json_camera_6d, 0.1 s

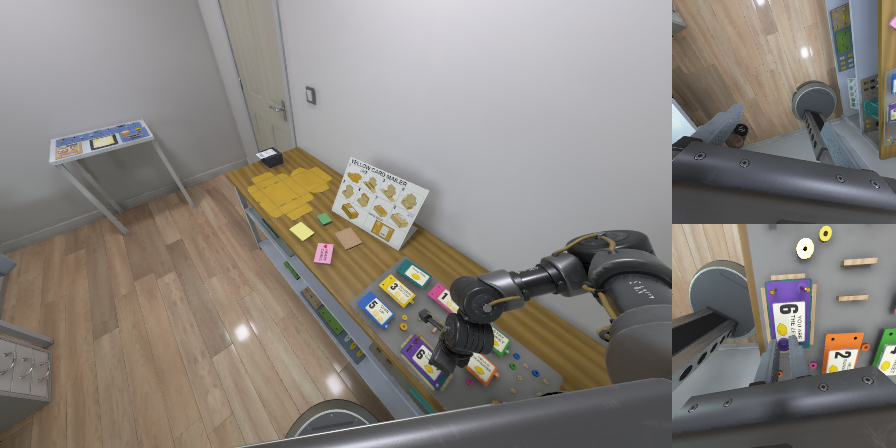R 280 377 628, 0 69 72, 64 -55 53, 15. L -501 59 288, 0 70 72, 99 -9 9, 110. Base. Head -7 46. Camera 818, 0 -70 -72
{"right": {"position": [0.280, 0.377, 0.628], "rotation": [-0.768, -0.464, 0.441, 0.641, -0.551, 0.534], "gripper": 0.015}, "left": {"position": [-0.501, 0.059, 0.288], "rotation": [-0.124, -0.713, 0.690, 0.992, -0.088, 0.087], "gripper": 0.110}, "base": [0.000, 0.000, 0.000], "head": [-0.124, 0.802]}

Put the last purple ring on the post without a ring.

{"right": {"position": [0.243, 0.351, 0.646], "rotation": [-0.680, -0.530, 0.507, 0.733, -0.488, 0.474], "gripper": 0.012}, "left": {"position": [-0.501, 0.060, 0.288], "rotation": [-0.124, -0.713, 0.690, 0.992, -0.089, 0.086], "gripper": 0.110}, "base": [0.000, 0.000, 0.000], "head": [-0.123, 0.802]}
